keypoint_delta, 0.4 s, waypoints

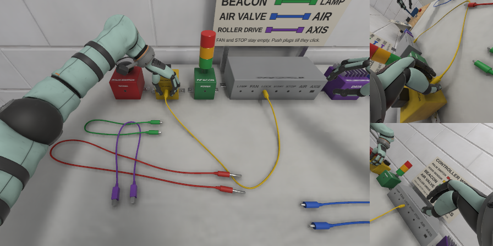R 348 241 328, -28 77 58, -33 -64 69, 21, tips 13 23 105, 18 56 105, 3 56 105. L -62 361 448, -1 100 1, -100 -1 0, 22, tips 13 -23 105, 18 -56 105, 4 -57 105. Base. Head 0 34. Camera 409, 0 75 66, 100 0 0

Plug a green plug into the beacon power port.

R451506508513510484511509495t500500500i500500500m500500500 L499477489505501499496501499t500501500i501499500m500502499 E500499
